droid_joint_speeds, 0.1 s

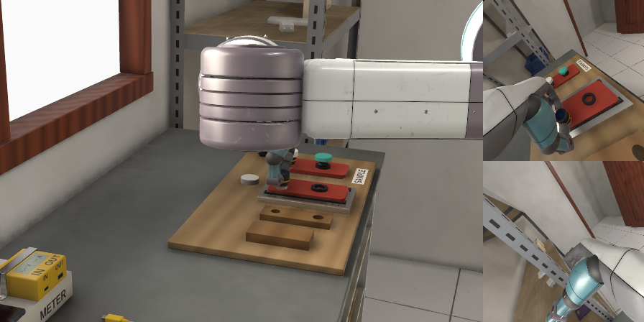R joints 47 140 -9 141 72 -98 -152, 467 -582 415, 65 -65 -39, -73 -68 -10, 119, tips 21 -14 152, 30 130 154, 6 130 155. L joints 127 23 -100 115 94 -45 -10, 531 -181 52, 0 1 -100, 16 99 1, 22, tips 25 -29 133, 25 -88 135, 9 -55 93. Torso joints 313. Camera 485 1124 535, 9 -94 -32, -99 -11 4

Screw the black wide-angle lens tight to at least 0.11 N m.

[0.01, 0.00, -0.01, 0.00, -0.01, 0.00, 0.00, 0.00, 0.000, 0.000, 0.000, 0.000, 0.000, 0.000, 0.000, 0.000, 0.000, 0.25, -0.01, -0.28, 0.30, -1.14, 0.11, 1.96, 0.82, 0.000, 0.000, 0.000, 0.000, 0.000, 0.000, 0.000, 0.000, 0.000, 0.001]
